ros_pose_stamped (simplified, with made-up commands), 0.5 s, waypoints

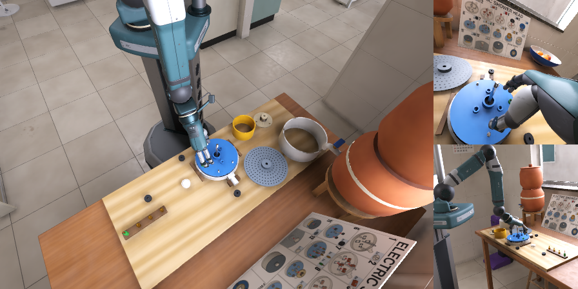R 380 317 94, -11 30 -95, 95 30 -1, 75, tips 15 3 124, 24 91 125, 6 96 125. Base. Camera 732 419 748, -51 -10 -86, -23 97 2
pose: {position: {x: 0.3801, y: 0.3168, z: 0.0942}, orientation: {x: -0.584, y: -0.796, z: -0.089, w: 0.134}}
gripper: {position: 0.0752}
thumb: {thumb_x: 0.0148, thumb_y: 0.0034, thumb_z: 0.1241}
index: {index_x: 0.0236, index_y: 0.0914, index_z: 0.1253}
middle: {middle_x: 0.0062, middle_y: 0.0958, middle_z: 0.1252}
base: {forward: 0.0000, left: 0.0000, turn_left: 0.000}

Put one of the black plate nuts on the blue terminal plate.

pose: {position: {x: 0.3954, y: 0.2308, z: 0.0862}, orientation: {x: -0.448, y: -0.893, z: 0.005, w: -0.027}}
gripper: {position: 0.0371}
thumb: {thumb_x: 0.0147, thumb_y: 0.0206, thumb_z: 0.1243}
index: {index_x: 0.0236, index_y: 0.0727, index_z: 0.1254}
middle: {middle_x: 0.0062, middle_y: 0.0732, middle_z: 0.1253}
